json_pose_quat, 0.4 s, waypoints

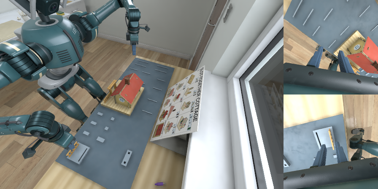R 367 -397 97, 1 1 -100, -100 -1 -1, 25. L 404 223 231, 2 -1 -100, 47 -88 2, 42. Base. Camera 710 -463 679, -21 62 -76, 93 37 5
{"right": {"position": [0.367, -0.397, 0.097], "rotation": [0.005, -0.709, 0.705, -0.001], "gripper": 0.025}, "left": {"position": [0.404, 0.223, 0.231], "rotation": [0.007, 0.971, 0.241, 0.006], "gripper": 0.042}, "base": [0.000, 0.000, 0.000]}

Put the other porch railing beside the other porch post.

{"right": {"position": [0.365, -0.397, 0.050], "rotation": [0.003, -0.708, 0.706, -0.001]}, "left": {"position": [0.403, 0.223, 0.231]}}
